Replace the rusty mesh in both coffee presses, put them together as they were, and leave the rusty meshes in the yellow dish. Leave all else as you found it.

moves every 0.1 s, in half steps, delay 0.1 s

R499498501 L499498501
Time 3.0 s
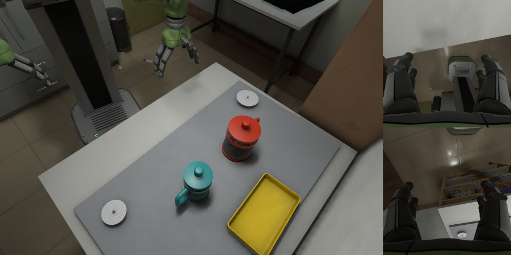C553 R380608361500600500585500553126t518426647i518574647m482574647r482426647e345573424 L487625413500600500415500447126t518574647i518426647m482426647r482574647e440578472

hold
R497500500499498501500
R496500499496498504500
R494500497491496506500
R494502494490494507500
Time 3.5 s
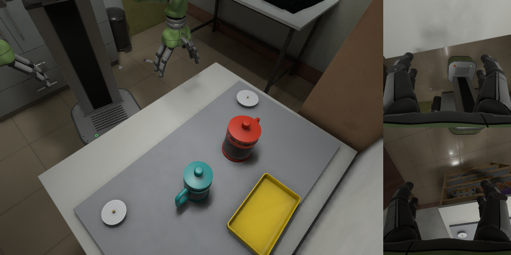C553 R379608360498600498584503554126t518426647i518574647m482574647r482426647e345573424 L487625413500600500415500447126t518574647i518426647m482426647r482574647e440578472

R493504490487492510500
R493502487484492512500e507510504
R492498483483490514500e506506509
R495496480479488515500e505508511
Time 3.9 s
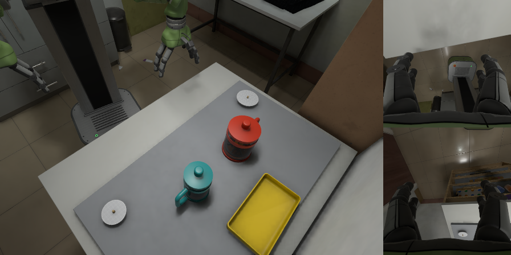C553 R378609357490599487580515558126t518426647i518574647m482574647r482426647e346576426 L487625413500600500415500447126t518574647i518426647m482426647r482574647e440578472

R496492476474486517500e507516513 Le503500497
R499486473471484516500e507518516 Le503496497
R503482472467482518500
R509476469463482516500
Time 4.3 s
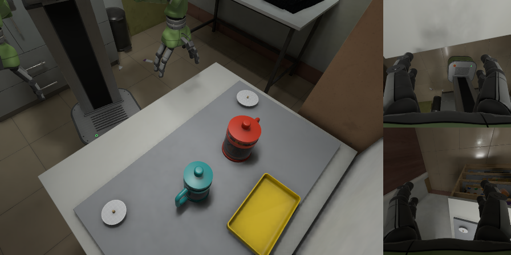C553 R377607350481592467570537562126t518426647i518574647m482574647r482426647e347578428 L487625413500600500415500447126t518574647i518426647m482426647r482574647e440578472

R515468469460480516500e502520523
R522458471457478516500
R532448472453476515500
R541442477450472512500
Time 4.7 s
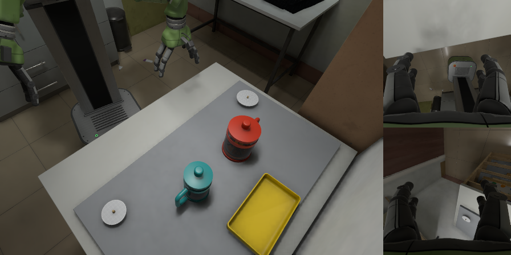C553 R382599342478575437554563556126t518426647i518574647m482574647r482426647e348583433 L487625413500600500415500447126t518574647i518426647m482426647r482574647e440577472

R551430484449470510500e495522530
R561420494446468510500e495520530 Le501496499
R569412508443466507500
R576404521440462507500
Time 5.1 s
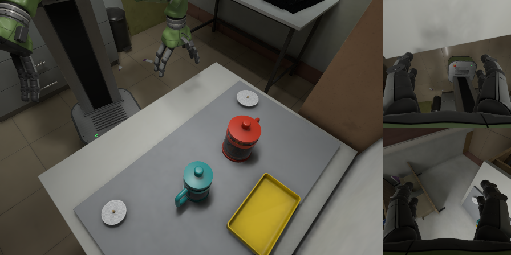C553 R394582339490543410536585537126t518426647i518574647m482574647r482426647e348588439 L488625413500600500415500447126t518574647i518426647m482426647r482574647e440577472

R580400534440460510500e485520531
R580400545440460516500
R575404552439460526500
R571414554436464537500e490512510 Le503510497
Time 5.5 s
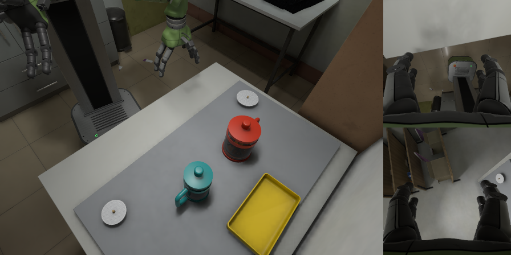C553 R415556348520496402517599499126t518426647i518574647m482574647r482426647e345594447 L488625413500600500415500447126t518574647i518426647m482426647r482574647e440577472

R568426554433470548500
R564444549430478562500
R560466542424486574500
R560488536418492582500
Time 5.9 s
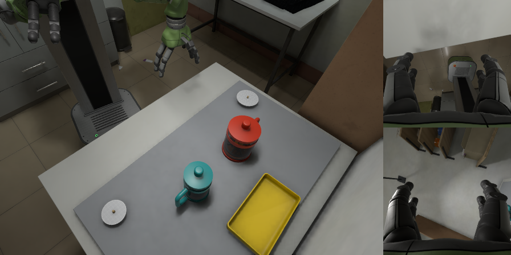C553 R431543359546464419477583450126t518426647i518574647m482574647r482426647e342595448 L488625413500600500415500447126t518574647i518426647m482426647r482574647e440578472

R560512531414498589500
R556534526411502589500
R553552526408502586500e502516484 Le501498499
R549564528408500583500
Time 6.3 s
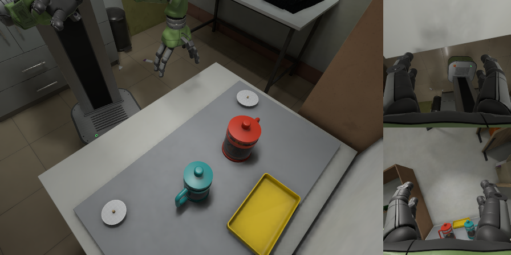C553 R445549366574459446444508418126t518426647i518574647m482574647r482426647e341597446 L488625413500600500415500447126t518574647i518426647m482426647r482574647e440578472

R541566528407494576500e500496483
R532570527410490570500
R522562529413486565500
R512556527415482559500e510488473
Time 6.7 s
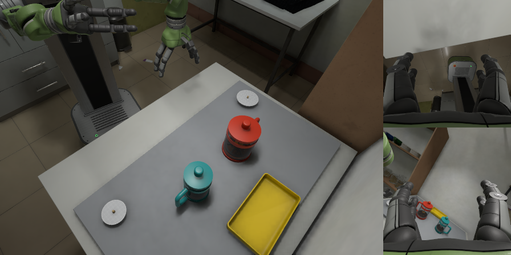C553 R454564374594478474466429438126t518426647i518574647m482574647r482426647e342597443 L488625413500600500415500447126t518574647i518426647m482426647r482574647e440577472

R502546523418478554500e510480470
R495538518423476550500e513480468
R486532514426476547500e516480468
R477524508430474545500
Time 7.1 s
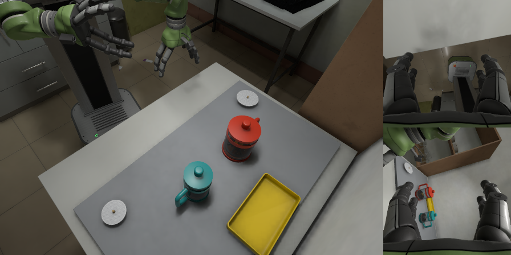C553 R455573378600503494502402482126t518426647i518574647m482574647r482426647e343595439 L488625413500600500415500447126t518574647i518426647m482426647r482574647e440577472

R470522504436474543500
R463520497437476541500
R459520489440478541500
R452516482446478539500e513480473
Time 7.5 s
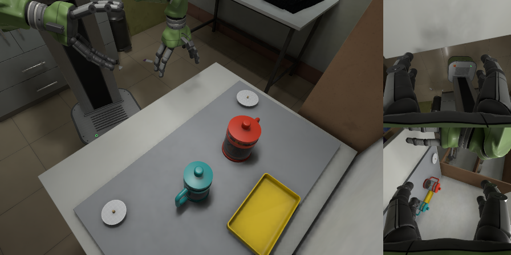C553 R448579378594534503532411534126t518426647i518574647m482574647r482426647e345590433 L488625413500600500415500447126t518574647i518426647m482426647r482574647e440577472

R448514478448478539500e510482473
R444512474453480537500e509480478
R443508469457484536500e507480479
R443506469461486535500e509482480
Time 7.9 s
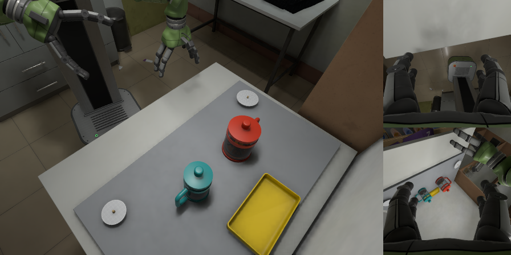C553 R436583372580560498545442568126t518426647i518574647m482574647r482426647e347586428 L488625413500600500415500447126t518574647i518426647m482426647r482574647e440577472

R443502469465486533500e507482482
R444498471470488532500e506482483
R448498472473490529500e506484486
R452496474477490525500e506486486
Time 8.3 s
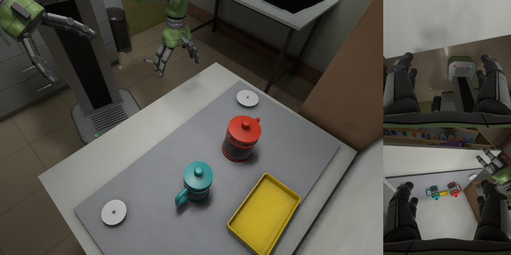C553 R423584365564576488547473584126t518426647i518574647m482574647r482426647e348583425 L488625413500600500415500447126t518574647i518426647m482426647r482574647e440577472

R457494478480492522500e504488487
R462492481483494519500e504490490
R468492484488496517500e504492490
R473494487490498513500e503494492
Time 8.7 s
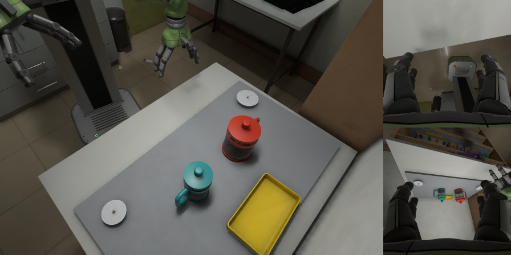C553 R413583359551583479545495589126t518426647i518574647m482574647r482426647e349580422 L487625413500600500415500447126t518574647i518426647m482426647r482574647e440577472

R482496493493498510500e501496496
R489498497e501496496
R494498500499500501500e501498496
Re501500499
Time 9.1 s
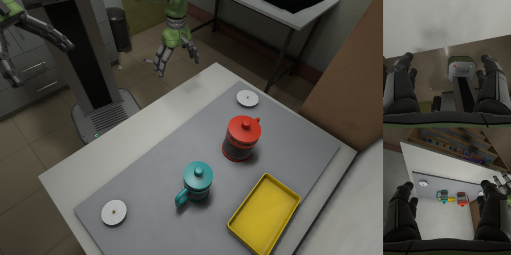C553 R410583358548585477544500590126t518426647i518574647m482574647r482426647e349579422 L488625413500600500415500447126t518574647i518426647m482426647r482574647e440577472

hold
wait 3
R499498504
hold
R497498503
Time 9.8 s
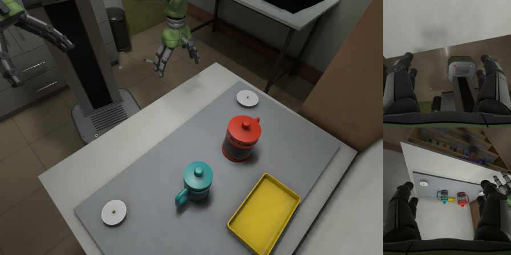C553 R410583358548585477544500590126t518426647i518574647m482574647r482426647e349579422 L488625413500600500415500447126t518574647i518426647m482426647r482574647e440577472

R497498503
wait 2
Rt500505500i500495500m500495500r500505500 L487492498493504496500t500495500i500505500m500505500r500495500
Rt500511500i500490500m500490500r500510500 L473484492486508491500t500489500i500511500m500511500r500489500
Rt500512500i500489500m500489500r500511500 L454472486475512485500t500488500i500512500m500512500r500488500
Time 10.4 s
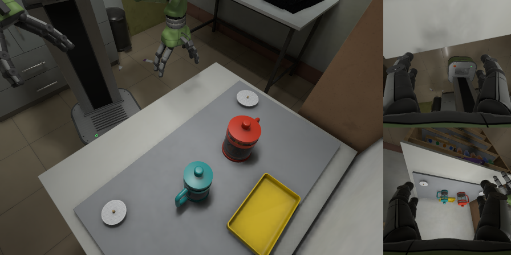C553 R411583358548585477544500590126t518429647i518571647m482571647r482429647e349579422 L486624412502600497414500449126t518571647i518429647m482429647r482571647e437579474

Rt500510500i500489500m500489500r500511500 L437462480464518482500t500490500i500511500m500511500r500489500
Rt500506500i500489500m500489500r500511500 L428456477458522479500t500494500i500511500m500511500r500489500
Rt500505500i500489500m500489500r500511500 L425456477455522479500t500495500i500510500m500510500r500490500
Rt500505500i500489500m500489500r500511500 L425456475452522482500t500495500i500504500m500504500r500496500
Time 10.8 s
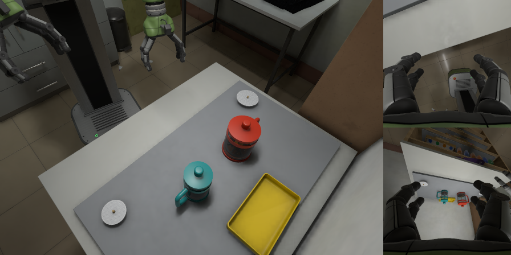C553 R410582358548585477544500590101t518441647i518558647m482558647r482442647e349579422 L475617407513595473409500459101t518559647i518442647m482442647r482558647e427586484

Rt500506500i500489500m500489500r500511500 L427456473452524485500t500494500i500503500m500503500r500497500
Rt500507500i500489500m500489500r500511500 L427458473451524486500t500496501i500514500m500514500r500487500
Rt500508500i500489500m500489500r500511500 L428458472451524489500t500502500i500501500m500501500r500499500
Rt500509500i500489500m500489500r500511500 L430460473451524492500t500498500i500499500m500499500r500501500
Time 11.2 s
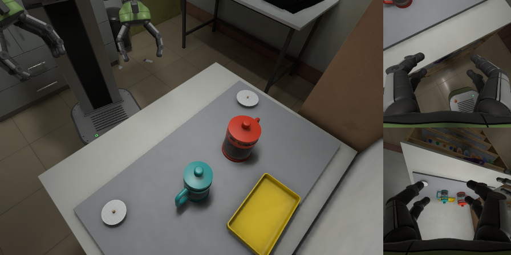C553 R410583358548585477544500590081t518448647i518545647m482545647r482455647e349579422 L459607400516577438403501475086t518553647i518450647m482450647r482550647e416597498

Rt500509500i500488500m500488500r500512500 L435462476452522493500t500498499
Rt500509500i500488500m500488500r500512500 L451470484463516497500
Rt500509500i500494500m500494500r500506500 L469482488476510498500
Rt500512500i500495500m500495500r500505500 L485492493486506500500
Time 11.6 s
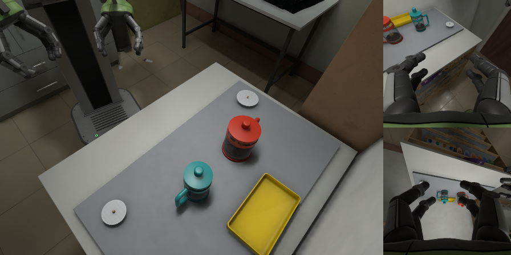C553 R410582358548585477544500590056t518459647i518531647m482531647r482469647e349579422 L445598395509552415400500490085t518551647i518450647m482450647r482550647e411604508

Rt500512500
Rt500508498i500485496m500485496r500515496
Rt500502500i500499500m500499500r500501500
Rt500501500
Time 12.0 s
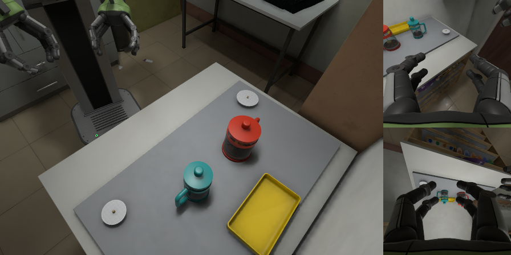C553 R410583358548585477544500590036t518473647i518524646m482524646r482476646e349579422 L443597393506547412400500493085t518551647i518450647m482450647r482551647e410605509

Ri500506501m500506501r500494501
L497498503
hold
hold
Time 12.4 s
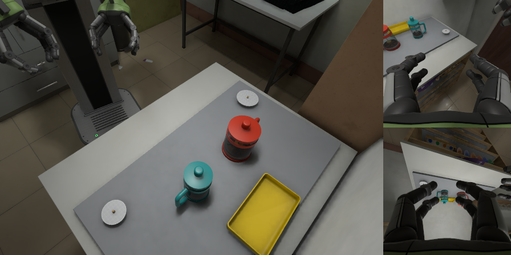C553 R410583358548585477544500590036t518474647i518526646m482526646r482474646e349579422 L443597393506547412400500493085t518551647i518450647m482450647r482551647e410605509

hold
B502500501
B508499504
B517498508
B526497512
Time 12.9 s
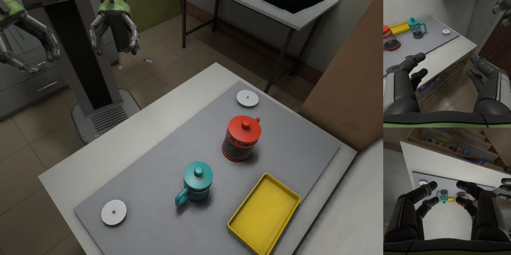C553 R412582357548585477543500590036t518474647i518526646m482526646r482474646e351579419 L444596393507546412400500492085t518551647i518450647m482450647r482551647e411605507

B534497515
B540496518
B546496521
B550496523
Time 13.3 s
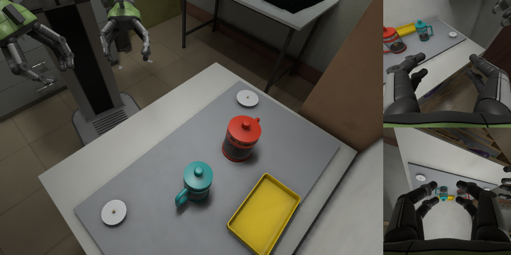C553 R427583345549585479539500592036t518474647i518526646m482526646r482474646e364579403 L457596383511547412401500487085t518551647i518450647m482450647r482551647e419605494

B553496525
B554495525
B554495525
B552496524
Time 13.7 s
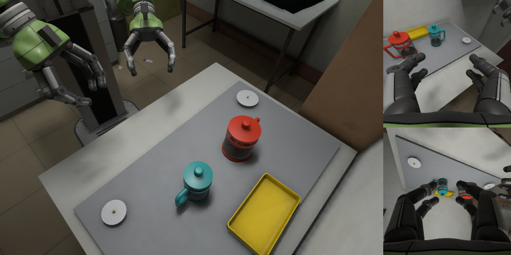C553 R447583332550585483533500595036t518474647i518526646m482526646r482474646e378579388 L475597371517547413402500481085t518551647i518450647m482450647r482551647e428605482

B549496523
B545496521
B539496518
B532497515
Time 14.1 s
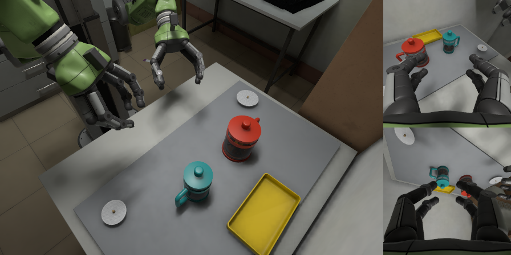C553 R469583319551585487526500597036t518474647i518526646m482526646r482474646e396579371 L494597360523547415404500474085t518551647i518450647m482450647r482551647e439605468

B524498511
B516498507
B507499504
hold
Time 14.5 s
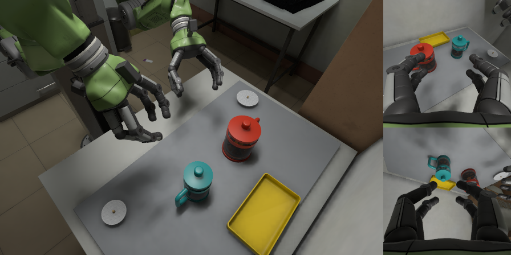C553 R481583313552585488522500598036t518474647i518526646m482526646r482474646e406579362 L505597355526547416405500470085t518551647i518450647m482450647r482551647e445605461

hold
hold
hold
L503502497
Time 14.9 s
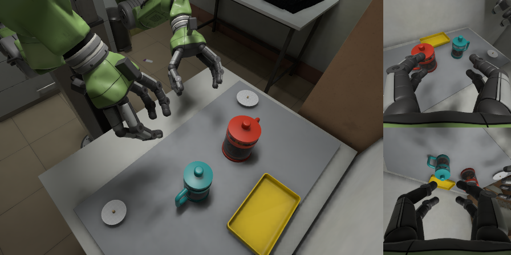C553 R480582314552585488522500598036t518474647i518526646m482526646r482474646e406579362 L504596356527546415405500470085t518551647i518450647m482450647r482551647e445605461

hold
hold
hold
hold
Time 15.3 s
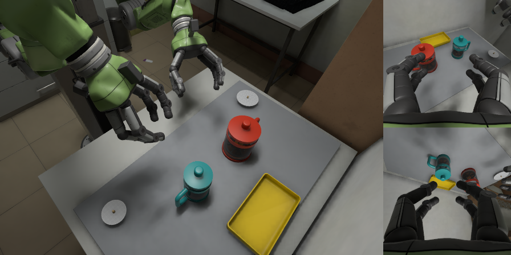C553 R481583313552585488522500598036t518474647i518526646m482526646r482474646e406579362 L505597355526547416405500470085t518551647i518450647m482450647r482551647e445605461

R497506503e501508499 L499506501e501508499
R500522500e501522499 L500522500e501522499
R500534500e501532499 L500532500e501534499
R500532500e501532499 L499530501e501534499
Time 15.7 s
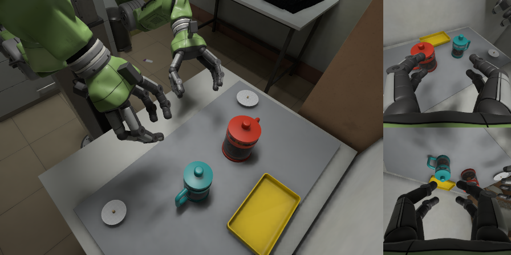C553 R481585314552585488522500598036t518474647i518526646m482526646r482474646e406581362 L504599356527547416405500470085t518551647i518450647m482450647r482551647e445607461

R499520501e501522499 L499520501e501524499
hold
hold
hold
